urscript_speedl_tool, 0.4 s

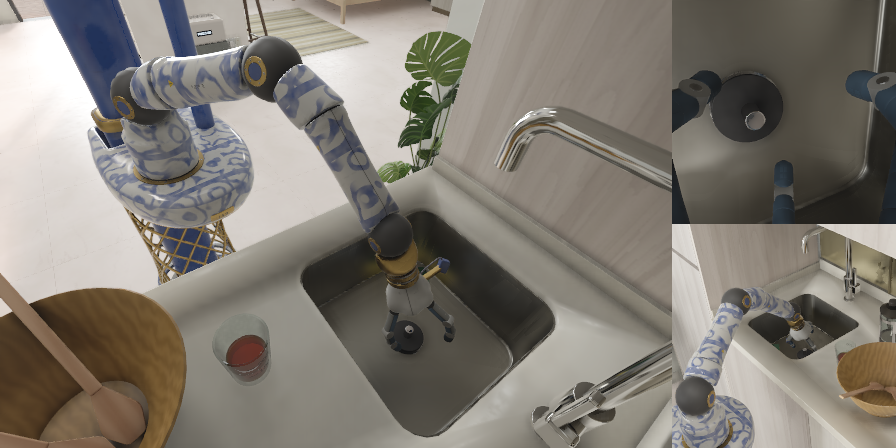R 192 642 324, 35 91 -20, -4 -20 -98, 100, tips 0 -58 147, 50 29 147, -50 29 147. Camera 710, 2 72 69, 100 -3 0

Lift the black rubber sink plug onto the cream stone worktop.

speedl(in_tool([-0.002, 0.000, 0.010, 0.00, -0.01, 0.03]), a=5)
rq_move(75)
set_thumb([0.000, 0.000, 0.000])
set_index([0.000, 0.000, 0.000])
set_middle([0.000, 0.000, 0.000])
